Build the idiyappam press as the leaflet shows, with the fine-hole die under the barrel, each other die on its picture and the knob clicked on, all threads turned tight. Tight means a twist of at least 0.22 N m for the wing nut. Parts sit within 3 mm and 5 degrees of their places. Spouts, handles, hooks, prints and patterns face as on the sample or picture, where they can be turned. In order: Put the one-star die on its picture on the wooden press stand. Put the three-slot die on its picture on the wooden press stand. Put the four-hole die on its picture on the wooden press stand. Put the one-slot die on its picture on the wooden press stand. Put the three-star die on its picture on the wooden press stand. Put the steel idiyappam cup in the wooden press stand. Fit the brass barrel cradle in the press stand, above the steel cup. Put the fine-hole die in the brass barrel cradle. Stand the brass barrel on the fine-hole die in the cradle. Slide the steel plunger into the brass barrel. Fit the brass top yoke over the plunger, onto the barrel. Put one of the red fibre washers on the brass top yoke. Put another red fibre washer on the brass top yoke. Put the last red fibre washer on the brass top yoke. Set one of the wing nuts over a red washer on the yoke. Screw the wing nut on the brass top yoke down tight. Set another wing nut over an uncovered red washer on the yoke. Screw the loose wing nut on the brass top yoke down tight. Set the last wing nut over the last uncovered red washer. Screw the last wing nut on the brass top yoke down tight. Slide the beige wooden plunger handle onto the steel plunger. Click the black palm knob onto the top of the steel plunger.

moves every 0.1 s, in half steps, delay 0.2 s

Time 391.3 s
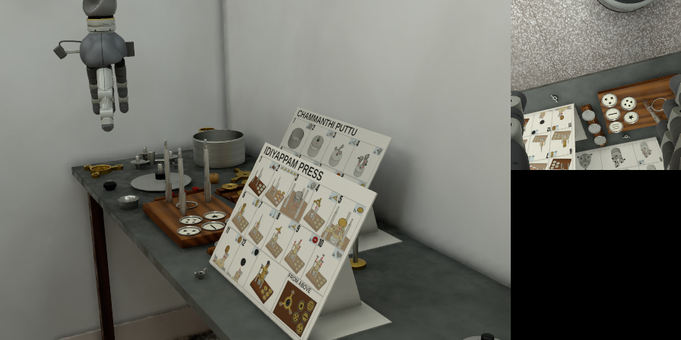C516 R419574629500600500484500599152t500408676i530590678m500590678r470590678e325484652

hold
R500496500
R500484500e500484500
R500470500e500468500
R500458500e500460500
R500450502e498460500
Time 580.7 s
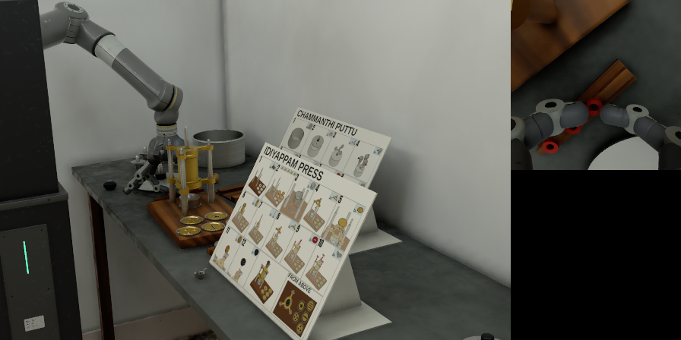C516 R436655731500600500403500526011t500480658i530619662m500514660r470617663e363536775

Ri500492506r500494504
Ri500492505r500494504
R500498500i500496503r500494504
R500484500
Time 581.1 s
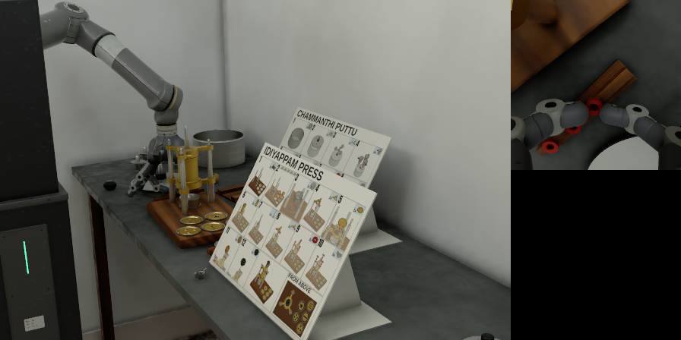C516 R436655731500600500403500526011t500480658i530608670m500514660r470608670e363536775

R500466500i500498501r500498501
R499438502i500500499
R499416502
R501406496500496500500r500498501
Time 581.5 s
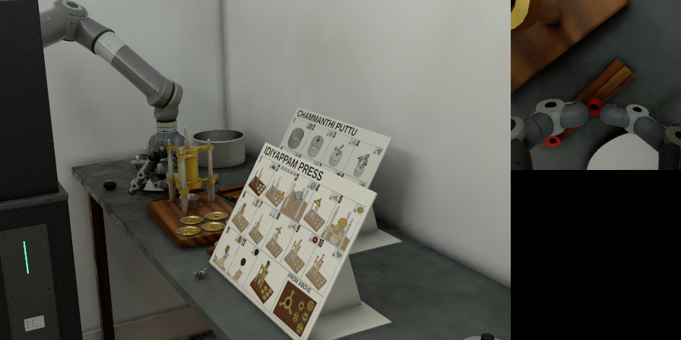C516 R436647731500600500403500525011t500480658i530603674m500514660r470604673e361530774

R502404486500488500500
R507402470500470500500
R511400452499454502500
R515394442499442502500r500498501
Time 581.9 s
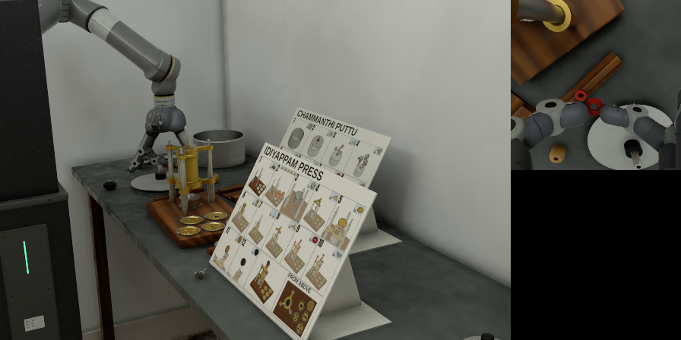C516 R436628729501600501402500518011t500480658i530602674m500514660r470602673e359513770

R516392438500436500500
R514406433500434500500
R512430437499438502500
R507460451499452502500
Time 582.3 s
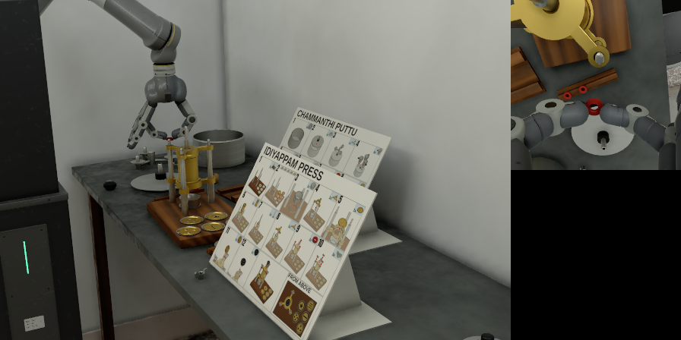C516 R439605716501600501403501474011t500480658i530602674m500514660r470601674e362490756

R500488466498466499500
R495516481498480499500
R499532492
R501524498
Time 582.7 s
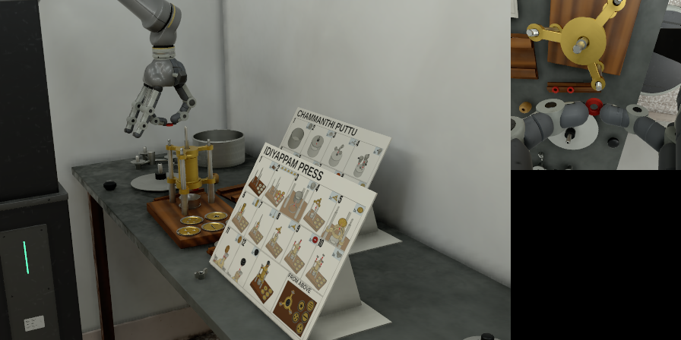C516 R440600706501600501418501443011t500480658i530602674m500514660r470601674e365482748

R500508500500500500500
hold
hold
R502514501
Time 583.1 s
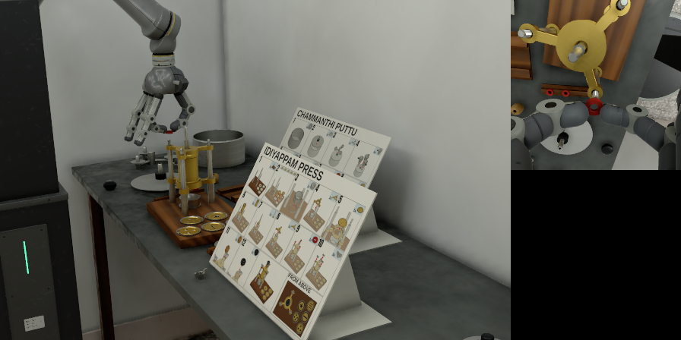C516 R440603706500600501418501442011t500480658i530602674m500514660r470601674e367484749

R500526500
R501528498
R500524500
R500520500
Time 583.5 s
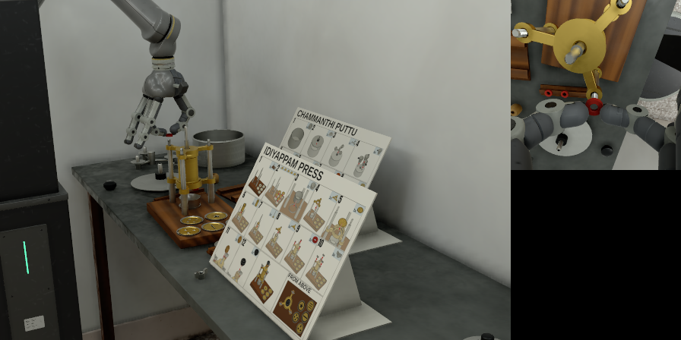C516 R440607706500600501418501442011t500480658i530602674m500514660r470601674e369486750

R500518500
R500512500
hold
hold
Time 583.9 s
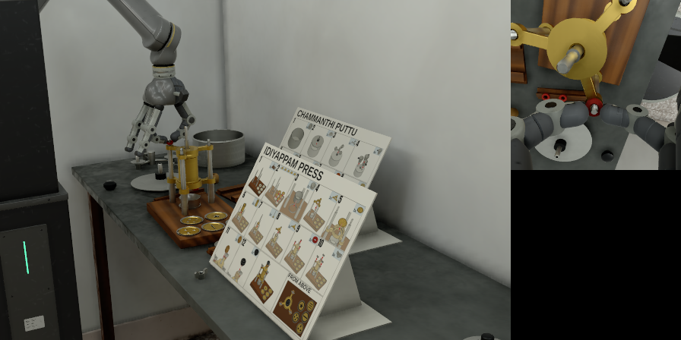C516 R440611706500600501418501442011t500480658i530602674m500514660r470601674e371488751

hold
hold
Rt500502499i500503498m500497499
Rt500499500i500501500m500499500
Rt500498500m500502500
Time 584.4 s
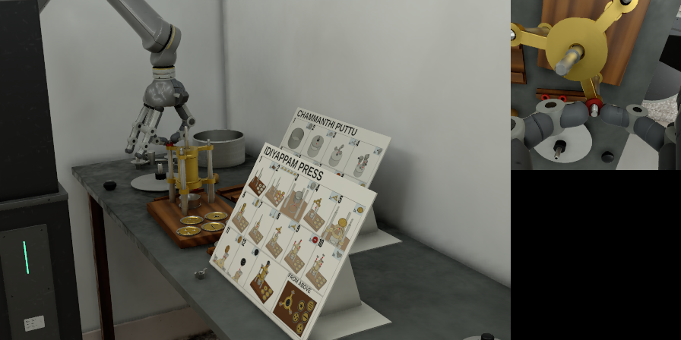C516 R440611706500600501418501442011t500480658i530601674m500514660r470601674e371488751

Rt500497500m500503500
Rt500495500i500506496m500507500r500506497
Rt500497500i500513492r500514491
Ri500512492r500513491
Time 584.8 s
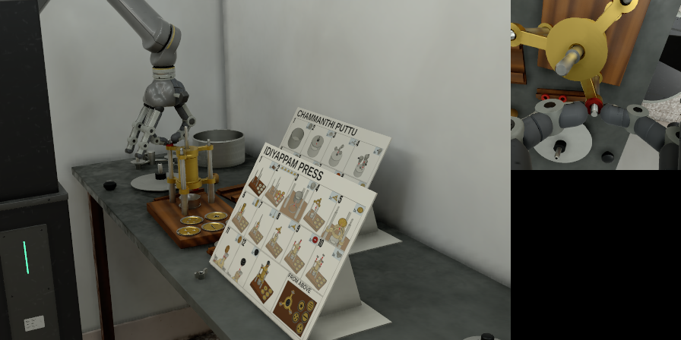C516 R440611706500600501418501442015t500478658i530602674m500516660r470601674e371488751

Ri500512491r500511492
Ri500511491r500512491
Ri500509493r500510492
Ri500507494r500507494
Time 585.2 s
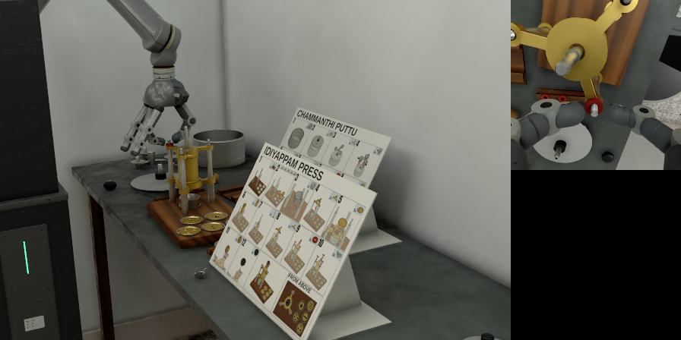C516 R440611706500600501418501442022t500476658i530616665m500521660r470615665e371488751

hold
Ri500502498
Rr500501499
hold
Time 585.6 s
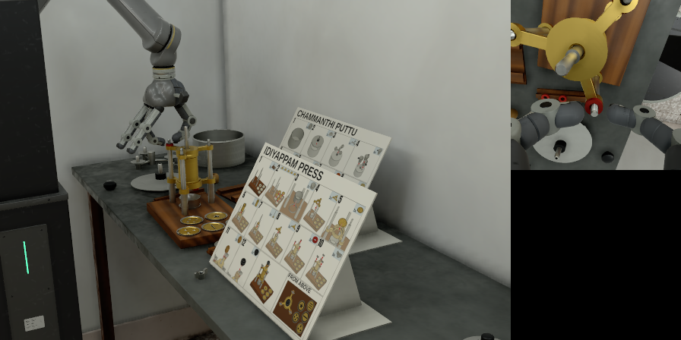C516 R440611706500600501418501442022t500476658i530624657m500521660r470624657e371488751

R500488500m500501500
R500466500
R500450503500494500500
R502442507499486502500
R506442518499470502500
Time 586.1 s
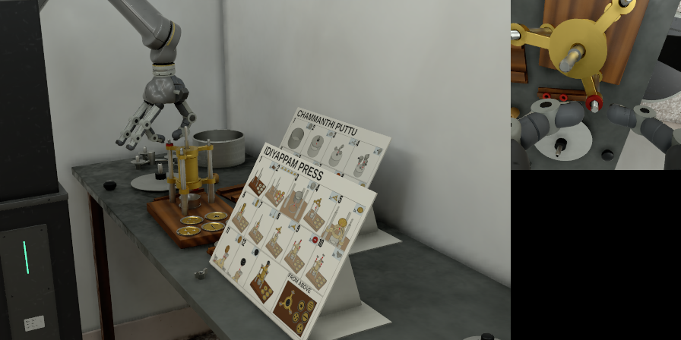C516 R440605706501600501419501441023t500476658i530624657m500522660r470625657e367484749

R513444532500450500500
R515448538500436500500
R515452544500428500500
R517462545500426500500
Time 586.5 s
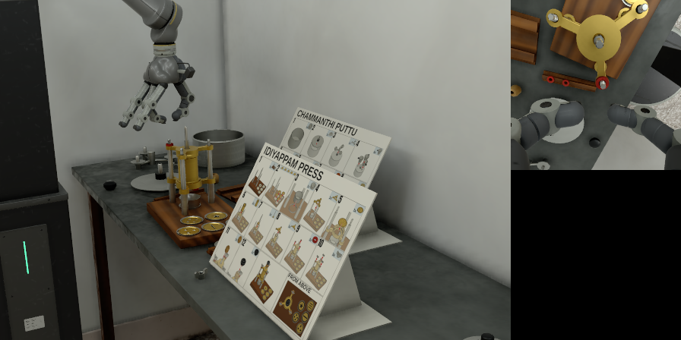C516 R442592712500600500444500417023t500476658i530624657m500522660r470625657e361476743

R517474545499426502500
R517486545499426502500
R517500545502428501500
R517510545503428500500
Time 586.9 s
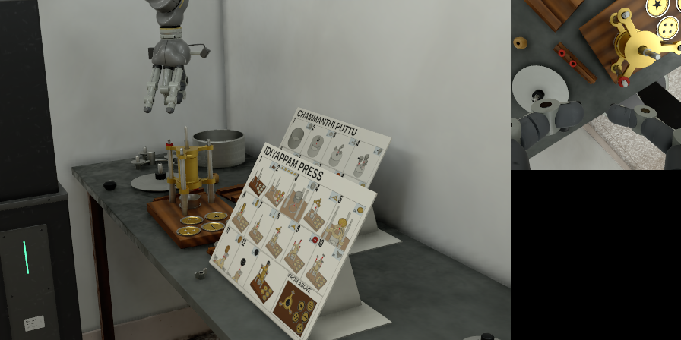C516 R446586722500600499499499400023t500476658i530624657m500522660r470625657e360470735

R517518545501426498500
R514532543500430500500
R513550537500438500500
R513576532501448498500
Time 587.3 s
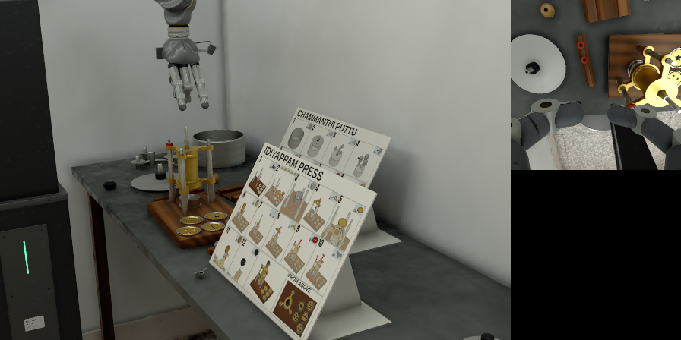C516 R450590732500600499552500415023t500476658i530624657m500522660r470625657e365470733

R511600527501456498500
R508616522501462498500
R506622518501470498500
R504622514501476498500
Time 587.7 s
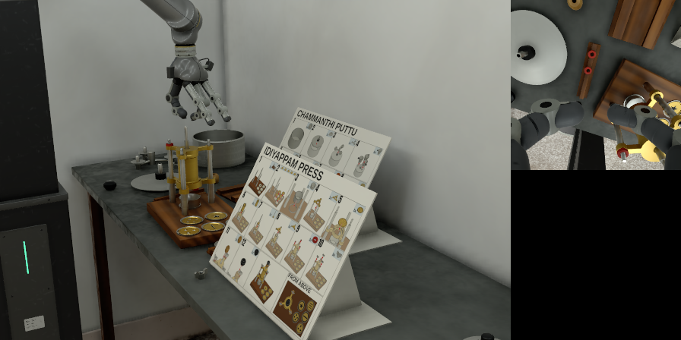C516 R452611738499600499579500439023t500476658i530624657m500522660r470625657e376479738

R504616511501480498500
R504596508501486498500
R502570504501492498500
R499542502501496498500
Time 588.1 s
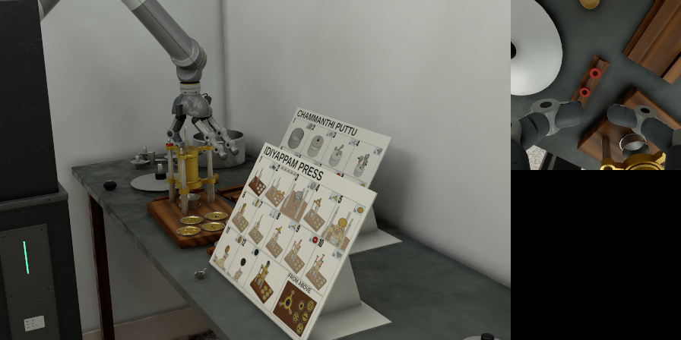C516 R453633741499600499588500452023t500476658i530624657m500522660r470625657e388492743

hold
hold
hold
hold
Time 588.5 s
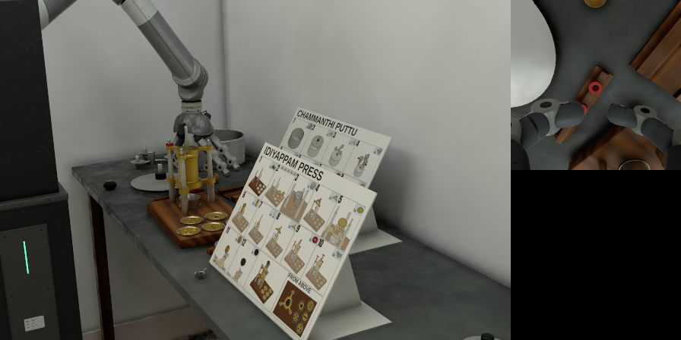C516 R453641742500600500589500455023t500476658i530624657m500522660r470625657e391495744

R501522498501494498500
R501544498501486498500
R501552496500486500500
R501550498500490500500
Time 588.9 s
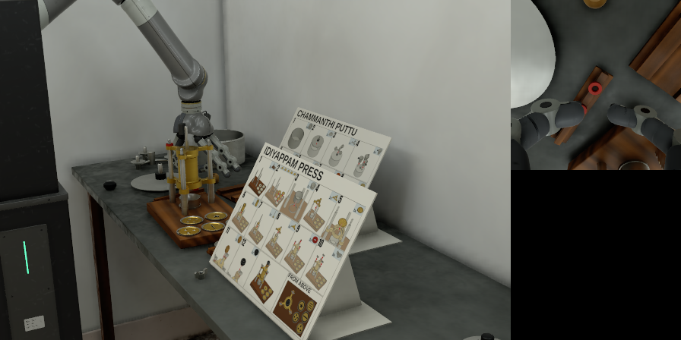C516 R453646741500600500591500460023t500476658i530624657m500522660r470625657e393498743

R500540500
R500526500501498498500
R498512499
hold
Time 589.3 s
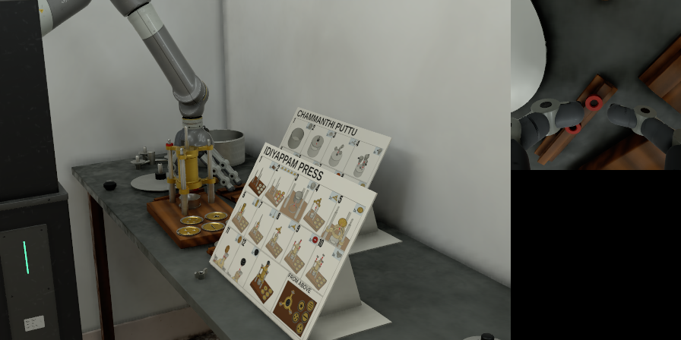C516 R453655741500600500593500464023t500476658i530624657m500522660r470625657e398503743

hold
hold
Rt500505500m500496500
Rm500495500
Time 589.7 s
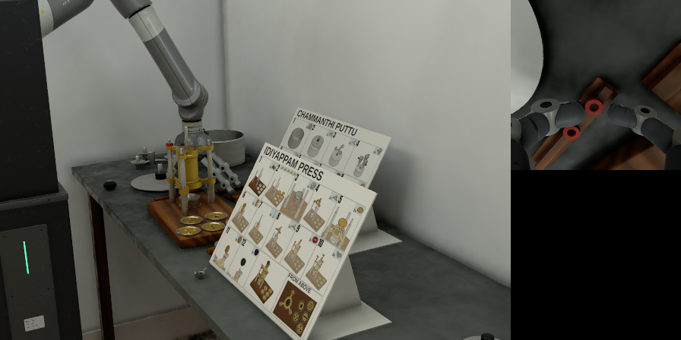C516 R453655741500600501593500464022t500476658i530624657m500522660r470625657e398503743

Rt500505500m500495500
Rt500504500m500495500
Rt500503500m500495500
Rt500503500m500495500
Rt500500499m500498499
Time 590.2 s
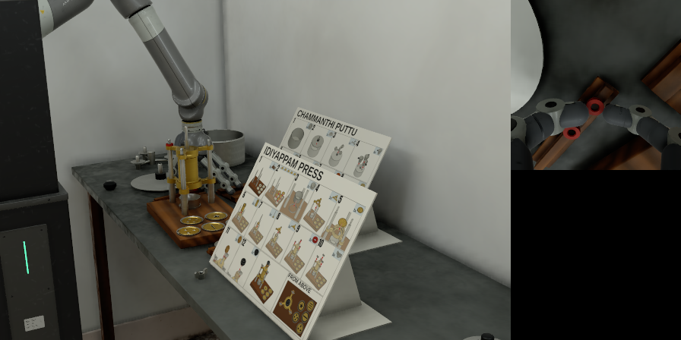C516 R453655741500600501593500464012t500481658i530624657m500516660r470625657e398503743

Rt500501498i500496503m500496497r500496503
Rt500503497i500493506m500494496r500493506
Ri500492506m500495497r500493506
Rt500505498i500492506m500494498r500492506
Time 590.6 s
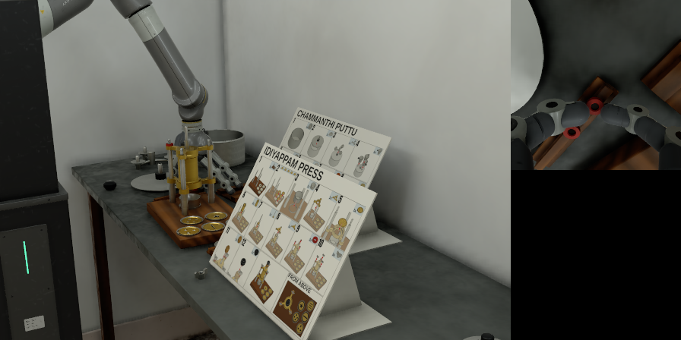C516 R453655741500600501593500464011t500480658i530621660m500515660r470621660e398503743

Ri500492506r500492506
Ri500492505m500494497r500492506
R500498500i500492505r500492505
R500486500i500492505r500492505
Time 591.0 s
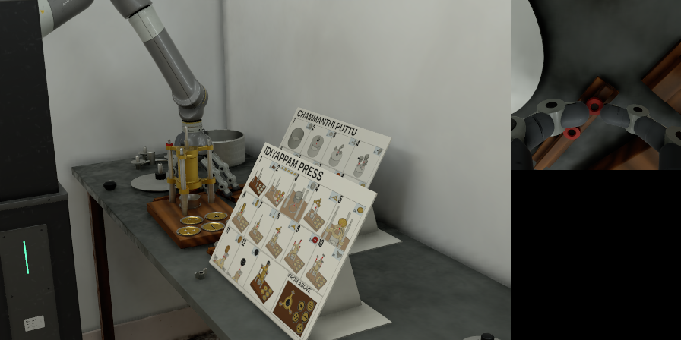C516 R453655741500600501593500464011t500481658i530611667m500515661r470612667e398503743

R500468500i500492505r500492505
R501444496500502500500i500492504r500492505
R503424490500504500500i500491504r500492504
R507402480500508500500
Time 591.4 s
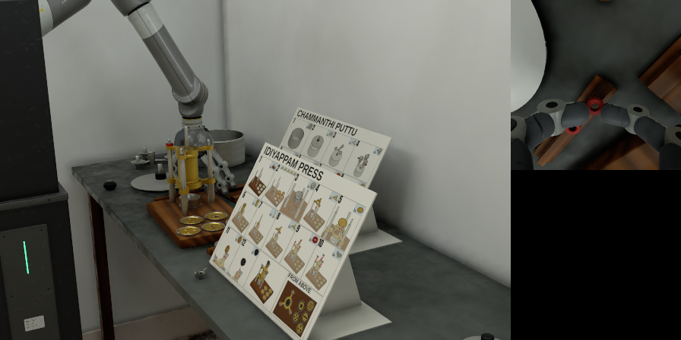C516 R453650741501600501593500464011t500481658i530603672m500515660r470604672e395498742

R510386469499510502500
R512380463499512502500i500498502r500497501
R515382460499514502500
R516384456499516502500
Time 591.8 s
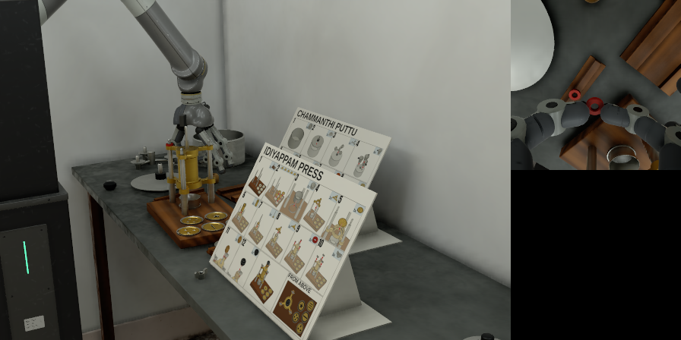C516 R455627736501600501591499458011t500481658i530596675m500515660r470597675e386484737

R517390452499516502500
R522414443499520502500
R525442432499524502500
R531470419499528502500
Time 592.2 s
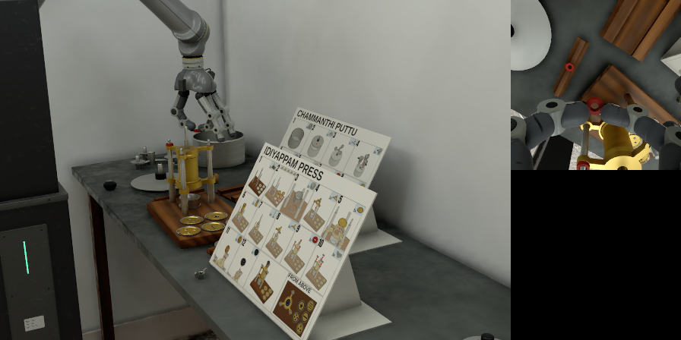C516 R459601724501600501584499445011t500481658i530595677m500515660r470595676e379474729

R533488411499532502500
R529502422499528502500
R521512444499520502500
R510526469
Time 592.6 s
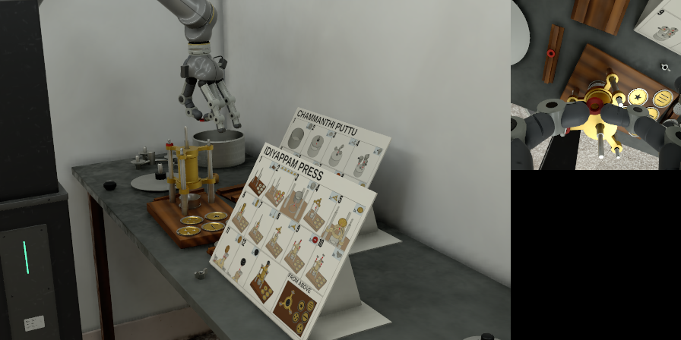C516 R465597708500600500571500430011t500481658i530595677m500515660r470595676e385475725

R505534488500504500500
R501524498
R499508502
hold
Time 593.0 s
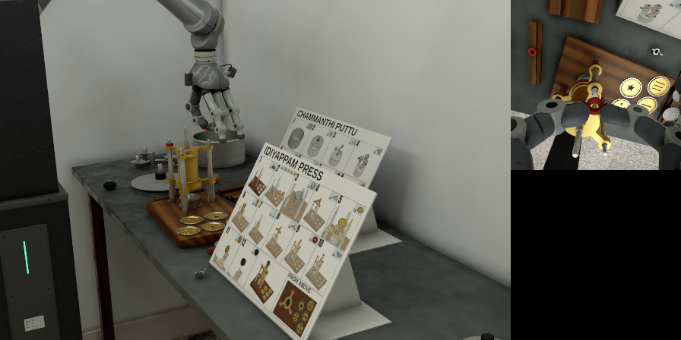C516 R468603702499600500566501425011t500481658i530595677m500515660r470595676e389478725

hold
R503510503498498499500
R505522504
R503524503
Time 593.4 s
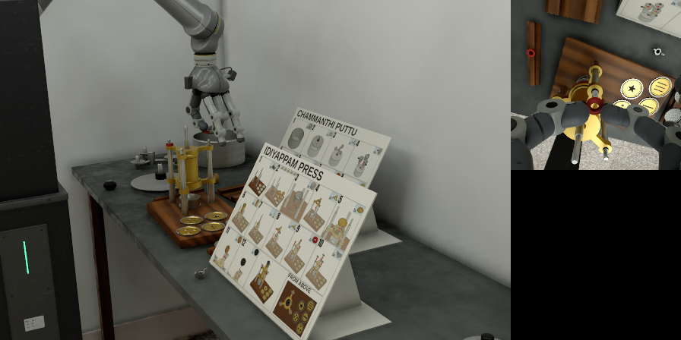C516 R467603702500600500566500425011t500481658i530595677m500515660r470595676e389479725

R500520500
R498518499
R498518499
R498518499
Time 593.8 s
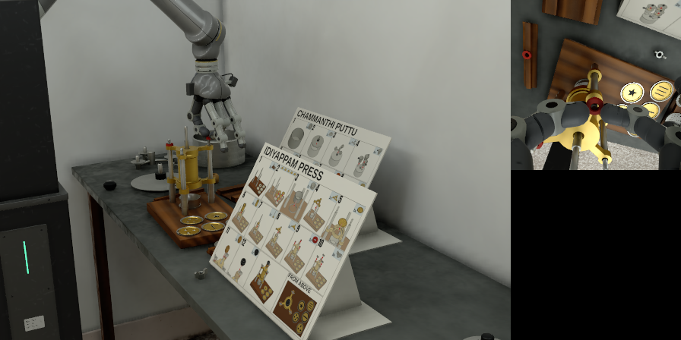C516 R468608703500600499567499426011t500481658i530595677m500516660r470595676e391481726

hold
hold
R498506499
R498502499
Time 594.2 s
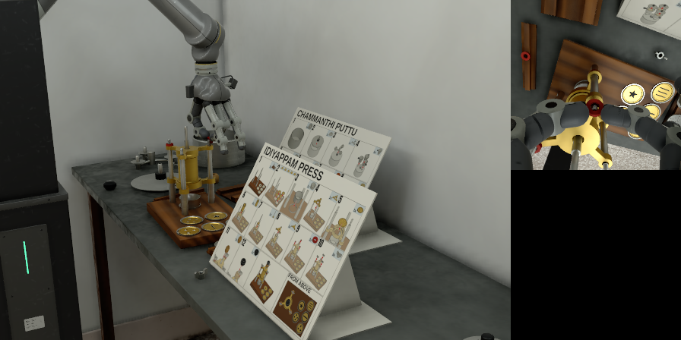C516 R468609703500600500567499425011t500481658i530595677m500515659r470595676e392481727

R498500499
R497498497
R495496496
R495496496
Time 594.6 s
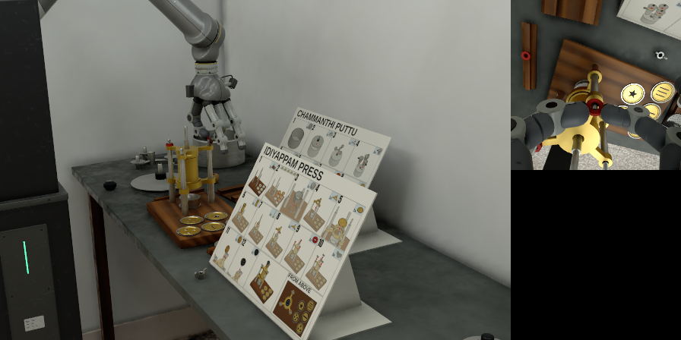C516 R468608703500600499567499425011t500481658i530595677m500515660r470595676e391481726

hold
hold
hold
R498498499504502495500
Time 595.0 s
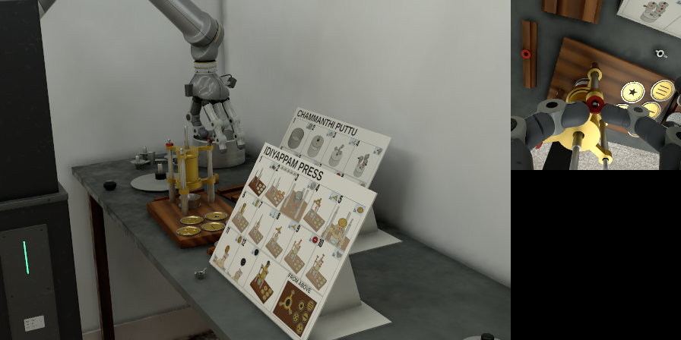C516 R467608703500600499567499425011t500481658i530595677m500515660r470595676e391480726

R498498499508504491500
R500496497510504488500
R498498499513504488500
R498498499516506484500
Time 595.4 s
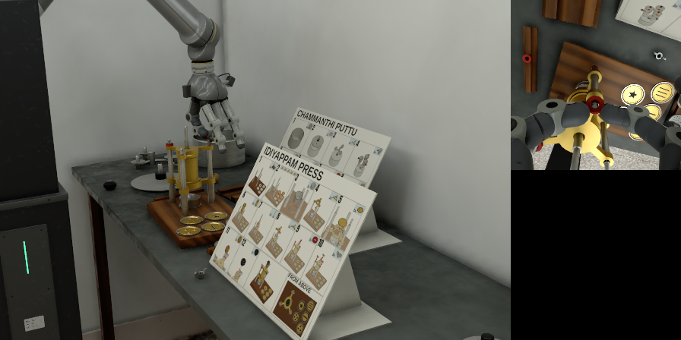C516 R467607702507600505565500424011t500481658i530595677m500515660r470595676e390477723

R498498499515506482500
R496498499515506479500
R496498499515508479500
R497498497518508479500
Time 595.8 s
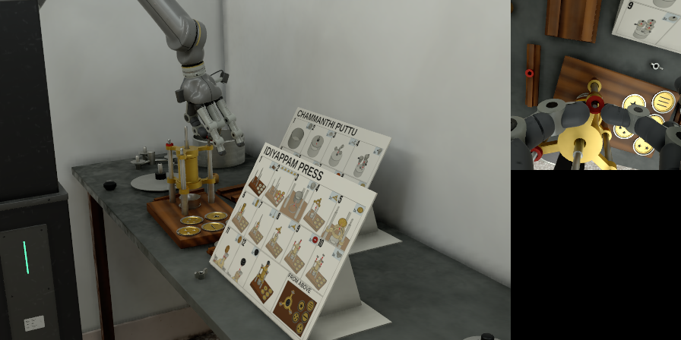C516 R467607703519597515562500421011t500481658i530595677m500515660r470595676e387471714

R497500497518508479500
R495500496516508477500
R496502499515508479500
R496502499514508480500
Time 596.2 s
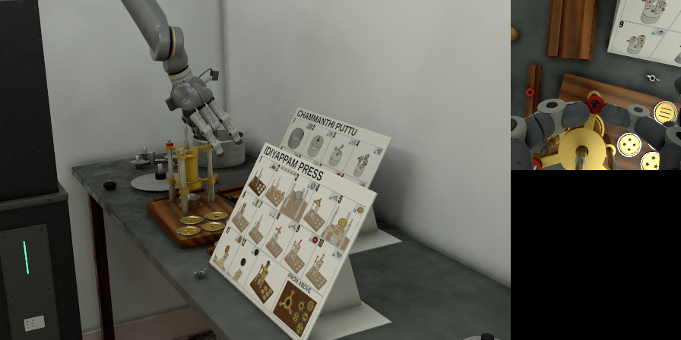C516 R467607702536590525557500418011t500481658i530595677m500515660r470595676e385466702

R498502499514506480500
R498500499512506479500
R498500499511506481500
R498500499510504485500
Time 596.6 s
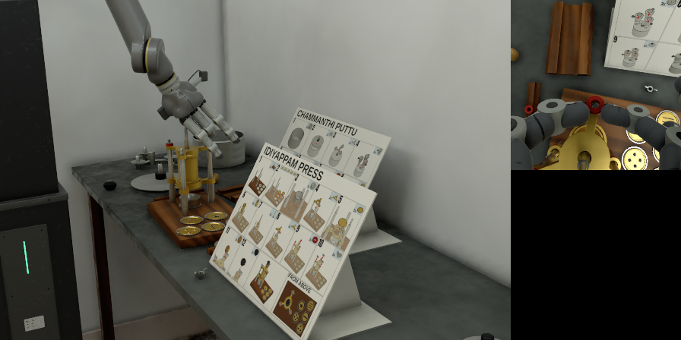C516 R466607702550581531552500415011t500481658i530595677m500515660r470595676e386466699

R500502500507504488500e511506499
R501502498
hold
hold
